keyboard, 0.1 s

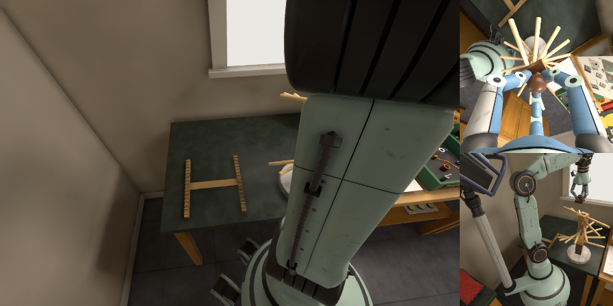R 234 208 433, 0 100 1, 86 0 50, 20, tips 0 -17 146, 15 9 146, -16 9 146. Base. Head -52 51. Camera 682, 0 78 63, 100 0 0

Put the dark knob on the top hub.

> d15 f7 s11 q2 x15
